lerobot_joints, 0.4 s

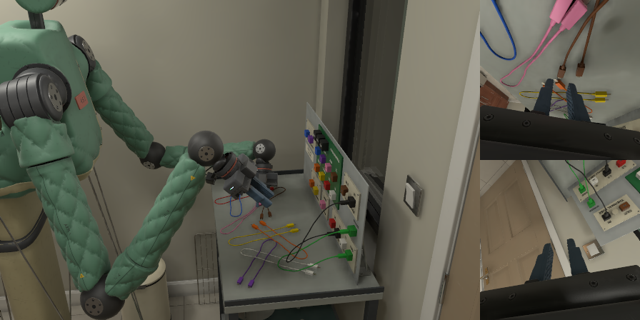R joints 12 19 11 135 17 -101 26, 666 -400 368, 72 -7 -69, 29 93 21, 24. L joints 22 20 -26 93 59 -94 -70, 724 90 50, -12 -53 -84, 98 -21 0, 23. Torso joints 914. Base. Camera 501 -1434 983, 8 90 -44, 99 -10 -2
{"right_j1.pos": 11.9, "right_j2.pos": 18.7, "right_j3.pos": 10.7, "right_j4.pos": 135.2, "right_j5.pos": 17.4, "right_j6.pos": -101.3, "right_j7.pos": 25.7, "right_grip.pos": 22, "left_j1.pos": 22.1, "left_j2.pos": 19.6, "left_j3.pos": -26.5, "left_j4.pos": 93.2, "left_j5.pos": 59.2, "left_j6.pos": -94.2, "left_j7.pos": -70.3, "left_grip.pos": 21, "t1.pos": 913.8, "forward.pos": 0.0, "left.pos": 0.0, "turn_left.pos": 0.0}

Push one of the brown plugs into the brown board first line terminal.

{"right_j1.pos": 11.9, "right_j2.pos": 18.7, "right_j3.pos": 10.7, "right_j4.pos": 135.2, "right_j5.pos": 17.4, "right_j6.pos": -101.3, "right_j7.pos": 25.7, "right_grip.pos": 22, "left_j1.pos": 21.0, "left_j2.pos": 18.8, "left_j3.pos": -27.2, "left_j4.pos": 91.3, "left_j5.pos": 58.0, "left_j6.pos": -91.3, "left_j7.pos": -71.3, "left_grip.pos": 21, "t1.pos": 913.8, "forward.pos": 0.0, "left.pos": 0.0, "turn_left.pos": 0.0}
